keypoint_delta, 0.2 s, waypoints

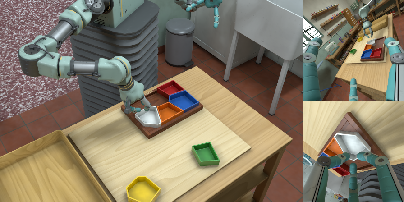R -38 931 942, 34 92 18, -76 15 63, 21, tips 0 -18 146, 16 9 147, -16 9 146. L 239 742 1346, -37 7 -93, -92 12 37, 142, tips 0 82 147, 71 -41 147, -71 -41 147. Base. Camera 1038, 0 69 72, 100 0 0

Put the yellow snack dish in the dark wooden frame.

R520484439480508483475512453t500500500i500500500m500500500 L500500499 B500500500
